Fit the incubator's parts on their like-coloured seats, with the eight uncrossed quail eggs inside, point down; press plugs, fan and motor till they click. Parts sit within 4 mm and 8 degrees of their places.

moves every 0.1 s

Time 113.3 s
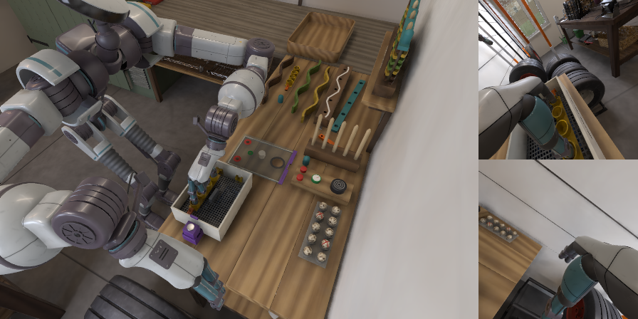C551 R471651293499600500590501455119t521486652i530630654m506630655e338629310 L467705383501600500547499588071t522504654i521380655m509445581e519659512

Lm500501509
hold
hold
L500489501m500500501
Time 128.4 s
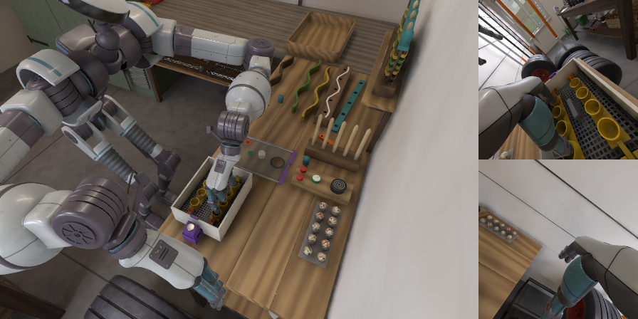C551 R471651293499600500590501455119t521486652i530630654m506630655e338630310 L486705373517598492546499589065t522500653i522386655m509445578e519657509

hold
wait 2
L500499500t501489501i500510501
L500498500t500497500i500503500
L500498500t500501500i500499500
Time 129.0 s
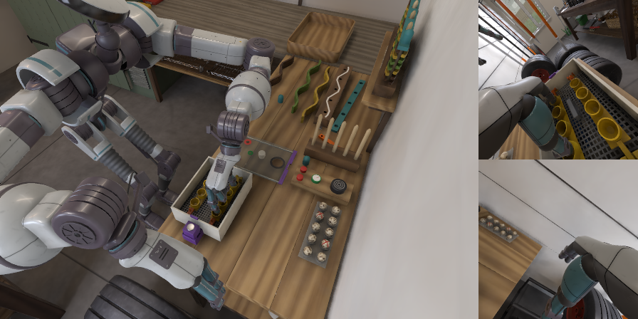C551 R471651293499600500590501455119t521486652i530630654m506630655e338630310 L486705373517598492546499589065t522500653i521385655m509445578e519657509

hold
Lt500501500i500499500
hold
Lt500503500i500497500
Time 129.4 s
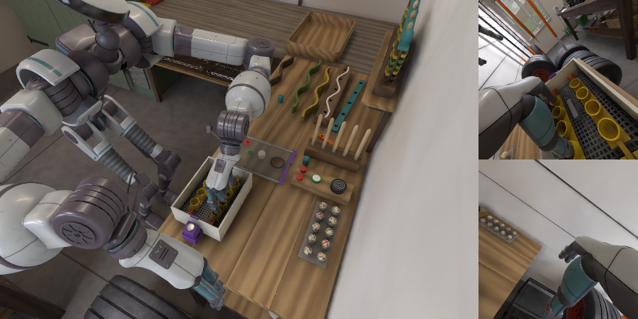C551 R471651293499600500590501455119t521486652i530630654m506630655e338630310 L486704373517598492546499589068t522502653i521383654m509445578e519657509

Lt500504500i500496500
Lt500503500i500496500m500501503
Lm500501507
L500498500m500499509
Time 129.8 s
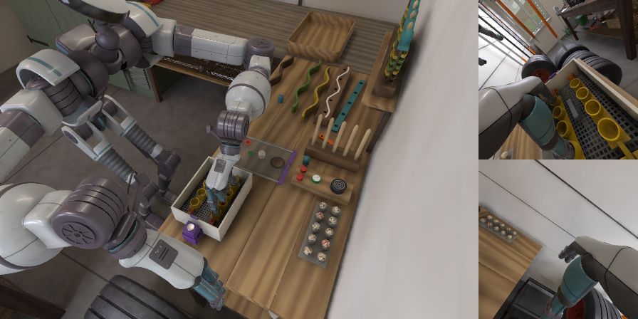C551 R471651293499600500590501455119t521486652i530630654m506630655e338630310 L486704373517598492546499589073t521506653i521378654m509446581e519657509

L500489501m500500508e502491502
L500479505500498500500t500501500i500499500m500500507e503484505
L502473516500494501500t500504500i500496500m500501505
L503473529500490501500t500505499i500495499
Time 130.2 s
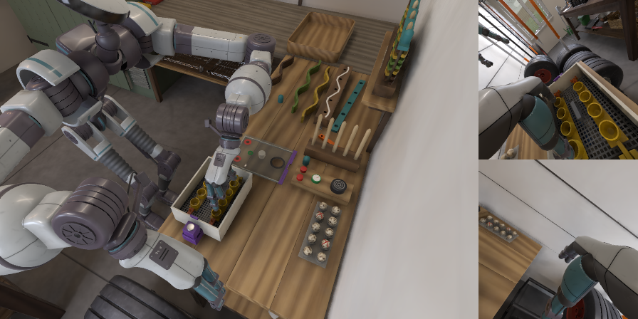C551 R471651293499600500590501455119t521486652i530630654m506630655e338630310 L486697376517598493543499590076t521507653i521376654m509446591e520652512

L507473541500487502500t500504500m500500502
L511473547501485503500
L517475549501484503500t500501500e500484552
L521479549501485503500e497484552
